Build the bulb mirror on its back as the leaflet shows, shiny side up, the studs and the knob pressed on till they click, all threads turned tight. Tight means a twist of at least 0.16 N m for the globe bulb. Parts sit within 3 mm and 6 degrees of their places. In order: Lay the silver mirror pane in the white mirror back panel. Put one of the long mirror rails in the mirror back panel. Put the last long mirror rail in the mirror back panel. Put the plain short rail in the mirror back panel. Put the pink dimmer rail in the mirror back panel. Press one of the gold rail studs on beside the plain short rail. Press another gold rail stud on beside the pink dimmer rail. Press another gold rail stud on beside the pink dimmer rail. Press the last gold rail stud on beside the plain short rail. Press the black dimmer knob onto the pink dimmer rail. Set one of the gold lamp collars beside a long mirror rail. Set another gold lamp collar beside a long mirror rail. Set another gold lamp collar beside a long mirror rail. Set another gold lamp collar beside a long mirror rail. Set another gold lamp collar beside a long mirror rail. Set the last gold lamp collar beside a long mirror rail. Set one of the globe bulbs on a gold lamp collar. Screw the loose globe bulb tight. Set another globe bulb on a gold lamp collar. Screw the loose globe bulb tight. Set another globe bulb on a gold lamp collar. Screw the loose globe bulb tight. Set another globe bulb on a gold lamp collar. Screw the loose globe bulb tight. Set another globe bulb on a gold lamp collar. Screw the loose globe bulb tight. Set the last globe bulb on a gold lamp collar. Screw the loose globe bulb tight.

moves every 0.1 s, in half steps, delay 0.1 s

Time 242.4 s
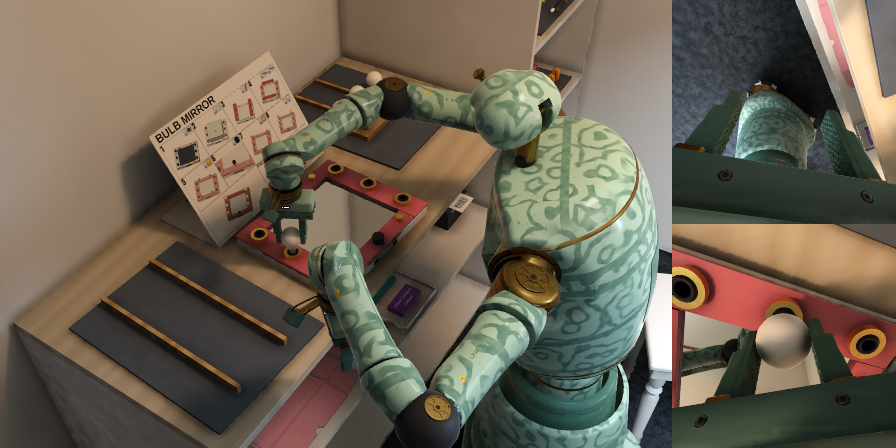C543 R462790557498600500402498521042e520730602 L490775468499600500474500596072e521734405

R501502502498624494500
R501502502498622494500
R501502502497624495500
R501502502498624497500
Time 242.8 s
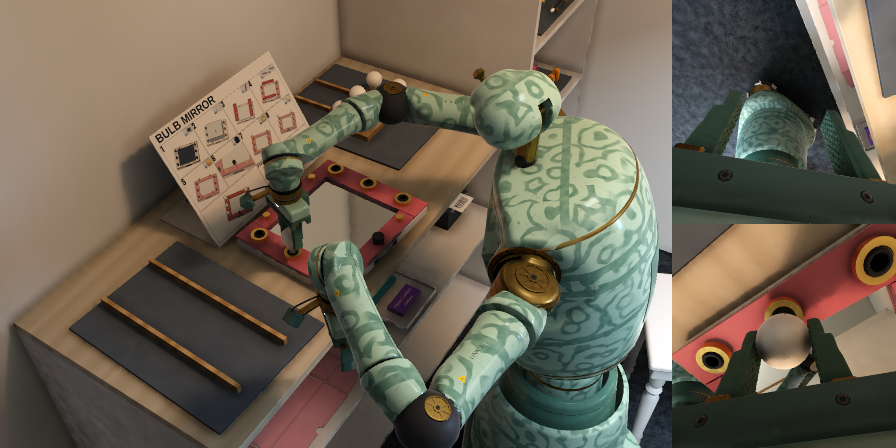C543 R462790556499600502455498589042e519733601 L490775468499600500474500596072e521734405

R501502502496624498500
R501502502497622499500
R501502502499622498500
R501502502499622498500e499524503
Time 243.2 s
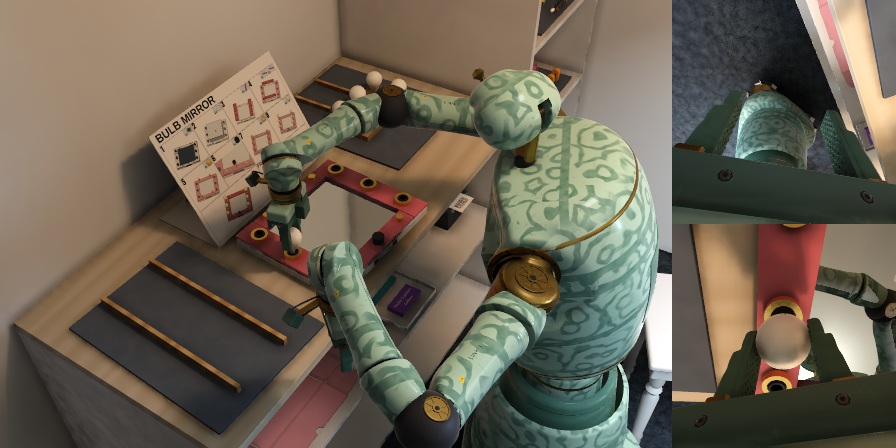C543 R463790556500600501542499591042e519735602 L489775468499600500474500596072e521734405

R500502504500624500500
R500502504502622499500
R500502504501624497500
R502502503501624497500
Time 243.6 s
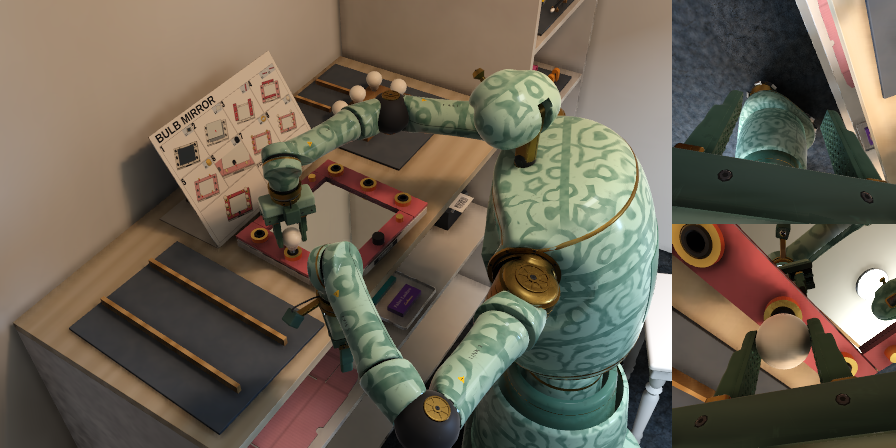C543 R462790556499600500597501523042e519739602 L489775468499600500474500596072e521734404

R503502505502622496500
R503502505502624496500
R503502505501616494500
R503502505500572496500
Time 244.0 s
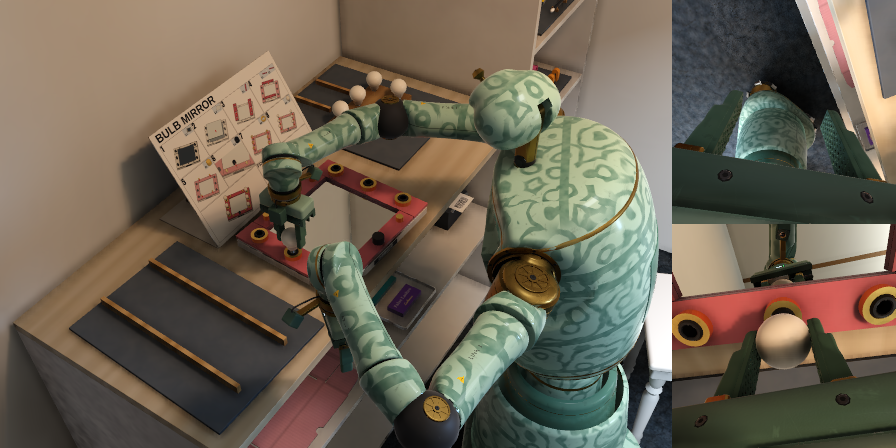C543 R462790556499600500579501439042e519742602 L489775468499600500474500596072e521734405

R503502505498530497500
hold
hold
R501498502500500500500
hold
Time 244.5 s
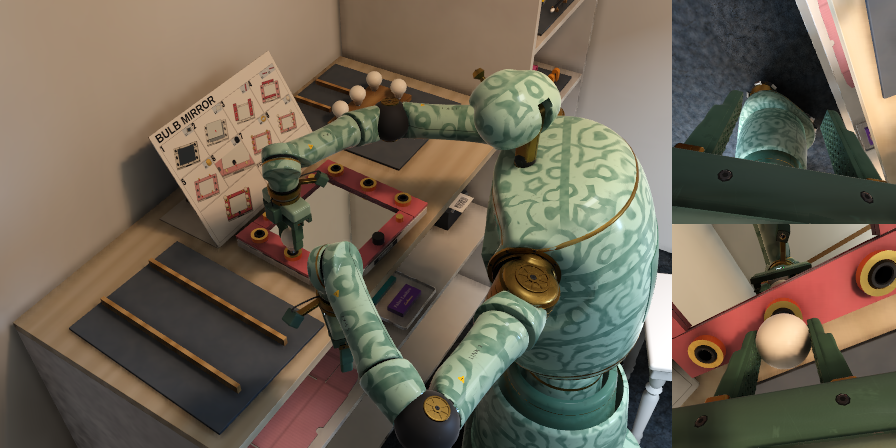C543 R462790556499600501564501423042e519743601 L489775468499600500474500596072e521734405

hold
hold
R501498502
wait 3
R503498501500498500510
R503500501499484498500
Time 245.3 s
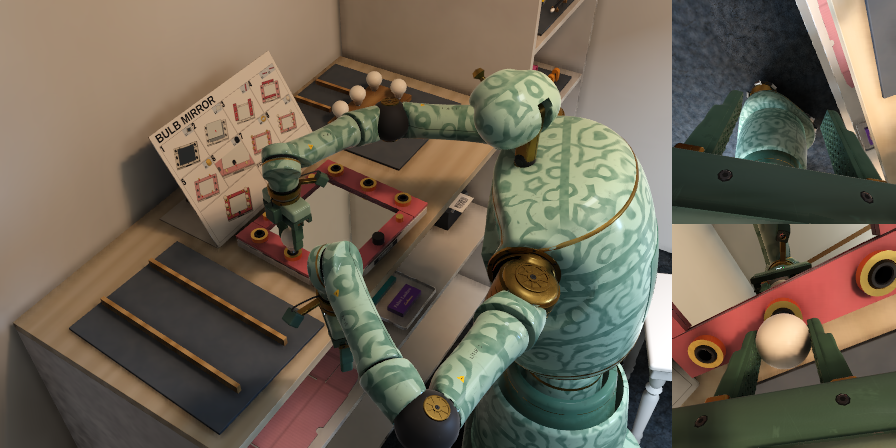C543 R462790556499600501564501423042e519743601 L489775468499600500474500596072e521734405

R504502502499462498500
R501500502497428499500
R501498502498396501500
R502498499498382501500
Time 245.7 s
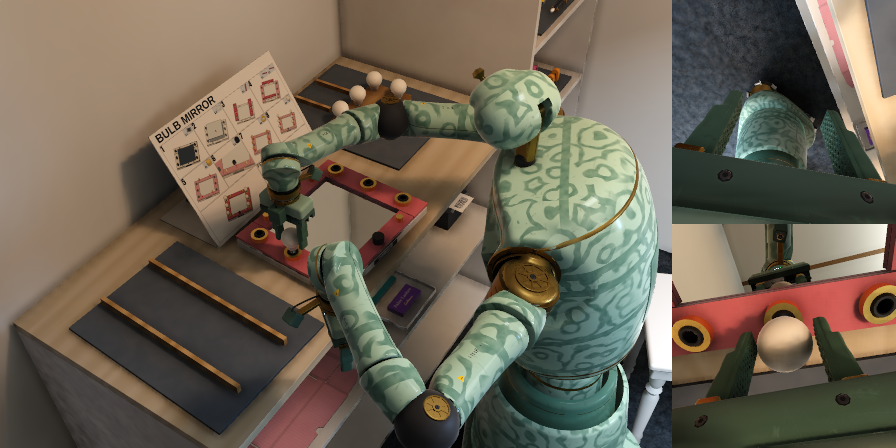C543 R462790556500600500589500454052e519742601 L489775468499600500474500596072e521734405

R502498499498380501500
R500496500499378503500
R500498500499378503500
R502498499498380501500
